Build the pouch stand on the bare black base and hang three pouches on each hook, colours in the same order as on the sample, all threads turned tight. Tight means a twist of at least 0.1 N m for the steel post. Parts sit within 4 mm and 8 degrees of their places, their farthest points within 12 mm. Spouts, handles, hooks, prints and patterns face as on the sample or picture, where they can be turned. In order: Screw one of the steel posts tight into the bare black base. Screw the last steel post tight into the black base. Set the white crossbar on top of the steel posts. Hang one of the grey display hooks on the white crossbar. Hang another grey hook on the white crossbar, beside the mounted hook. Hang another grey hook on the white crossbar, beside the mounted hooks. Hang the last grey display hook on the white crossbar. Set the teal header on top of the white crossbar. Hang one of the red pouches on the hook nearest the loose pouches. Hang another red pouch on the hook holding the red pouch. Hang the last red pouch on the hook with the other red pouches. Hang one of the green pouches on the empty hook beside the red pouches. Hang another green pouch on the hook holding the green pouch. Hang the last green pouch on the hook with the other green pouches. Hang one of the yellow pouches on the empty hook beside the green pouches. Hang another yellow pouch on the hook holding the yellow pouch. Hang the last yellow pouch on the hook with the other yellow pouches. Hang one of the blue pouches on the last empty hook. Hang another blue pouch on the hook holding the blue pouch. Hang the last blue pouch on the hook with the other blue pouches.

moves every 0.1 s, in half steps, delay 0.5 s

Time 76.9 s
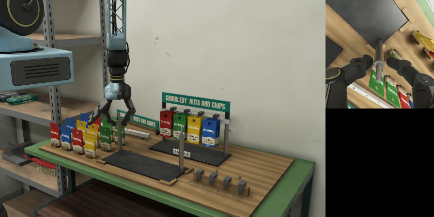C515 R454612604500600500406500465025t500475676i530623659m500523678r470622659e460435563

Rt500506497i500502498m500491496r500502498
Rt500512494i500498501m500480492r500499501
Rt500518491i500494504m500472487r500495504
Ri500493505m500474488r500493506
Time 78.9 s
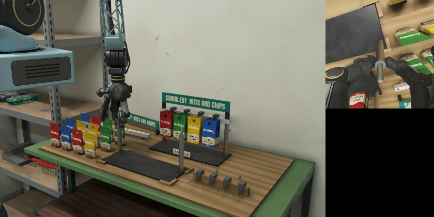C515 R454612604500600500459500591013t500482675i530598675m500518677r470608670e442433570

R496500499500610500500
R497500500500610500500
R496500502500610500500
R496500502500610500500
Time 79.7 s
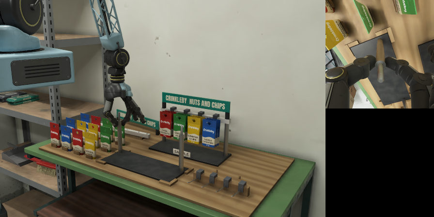C515 R454612604500600500595500532013t500482675i530595676m500518677r470602673e423435576

R502500501500596500500
R502500501501594498500
R502500501500590500500e447524509
R502500501500588500500
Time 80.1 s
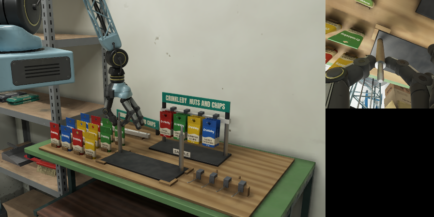C515 R453612604500600500588500453013t500482675i530595676m500518677r470602673e411439579

R502500501500586500500
R503500500500586500500
R501500498500586500500
R501500498500586497500e438538507
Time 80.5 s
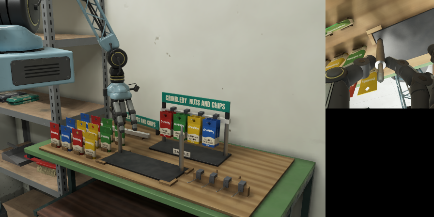C515 R453612604500600500535500406013t500482675i530595676m500518677r470601674e400443582

R501500498498582499500e409564511
R501500498500552500500e431552507
R501500498501518498500
hold
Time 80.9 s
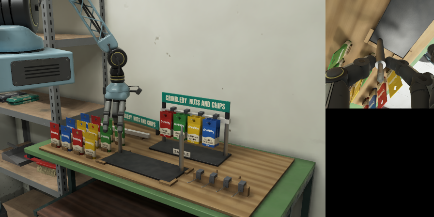C515 R453612605499600500470500405013t500482675i530595676m500518677r470601674e392448583

hold
Rt500514494m500479491r500499500
R502500497500492500500t500505498m500492497
R501500496500464500500t500499500m500500501r500501500e552460496
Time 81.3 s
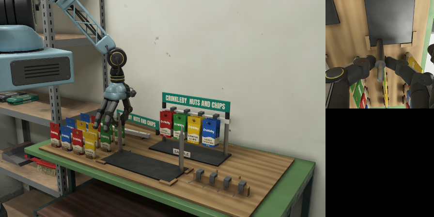C515 R454612605500600500429500429012t500482675i530595676m500518677r470601674e379457584

R500500497500432500500m500501500e585436492
R501500498500416500500
R501500498500414500500t500500499m500501500r500499500
R497500500499414502500t500498500m500502500
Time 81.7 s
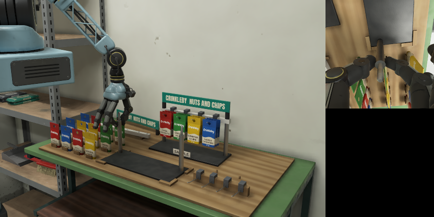C515 R454612605500600500430500429013t500482675i530595676m500518677r470600675e379457584

R498498499499414502500t500497500m500503500
R501498498500412500500e537480492
R501500498500410500500t500497500i500509496r500507496
R499500502500408500500i500516491r500514491
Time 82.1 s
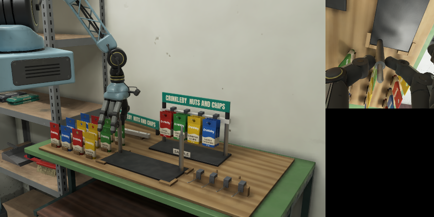C515 R454612604501600500473500404017t500480676i530595676m500520678r470601674e394447583

R500500500499406502500i500519489r500516490
R501498498499406502500t500499500i500516489r500515489e549482490
R501498498502404501500i500514490r500511491
R500500500502398501500i500510492r500505495
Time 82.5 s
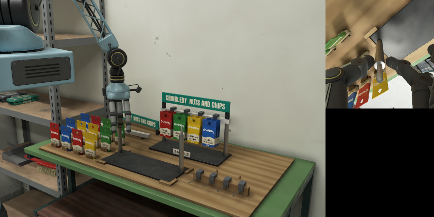C515 R454612604500600500538500407022t500477676i530595676m500522678r470600674e402442581

R500500500500394500500
R500498500500394500500i500503497r500508493
R498500499499394502500
R501500498499394502500r500505496e543494489
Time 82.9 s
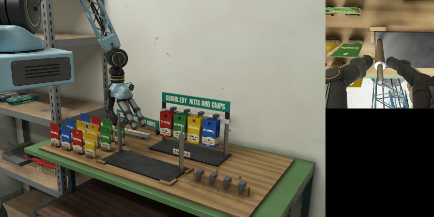C515 R453612604500600500593500464024t500475676i530618663m500523678r470618663e414438579

R501500498500394500500r500502498
R500498500500394500500
R500498500500394500500
R503500500500394500500
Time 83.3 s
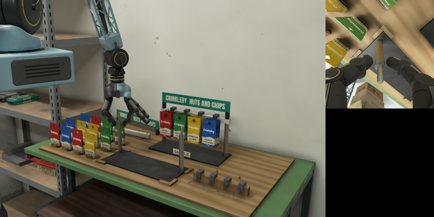C515 R453612604500600500591500542024t500475676i530624657m500523678r470623659e426435576

R501500498499394502500
R498500499499396502500
R500500500500396500500
R501500498500394500500
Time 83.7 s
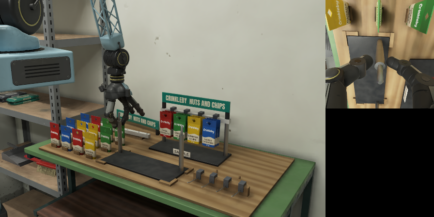C515 R453612604501600500541500591024t500475676i530624657m500523678r470625657e434434573

R501500498500394500500
R501500498500394500500
R500500500500394500500
R500500500500394500500
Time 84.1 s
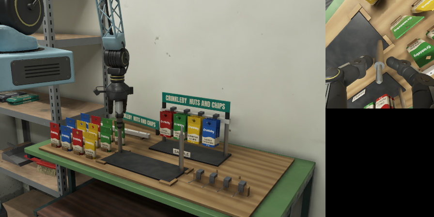C515 R453612604500600500463500593024t500475676i530625657m500523678r470625657e442433570

R500500500500394500500e542506483
R500500500499394502500
R500498500499404502500t500502500m500499500e543508481
R503498500500444500500t500505500m500496500
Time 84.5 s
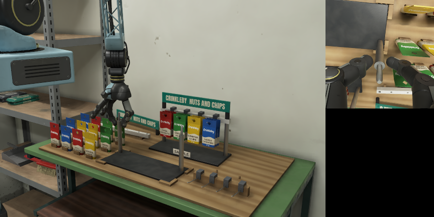C515 R454612604500600500407500536024t500475676i530625657m500523678r470625657e450434567

R501500498500482500500
R497500500502498501500t500505500m500496500
Rt500501500m500496500
R500500497500500500500m500500501
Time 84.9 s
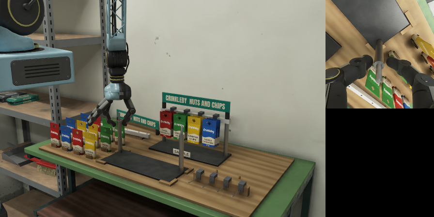C515 R453612604500600499409500458024t500475676i530625657m500523678r470625657e460436563

R498500499t500507497i500497503m500490496r500497503
Rt500514494i500493506m500480491r500493506
Rt500518492i500493506m500474487r500493506
R500500500500512500500i500492506m500475489r500492506
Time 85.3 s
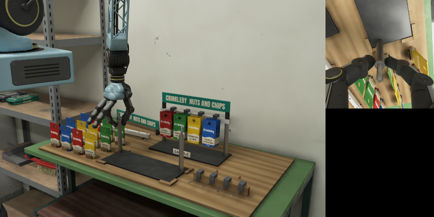C515 R454612604500600500418500443017t500479676i530625657m500519678r470625657e461436563

R500500500500552500500t500517493i500492506m500475489r500492506
R498498499500590500500i500492506r500492506
R498498499500608500500i500492505r500492505
R498500499500610500500i500492505r500492505
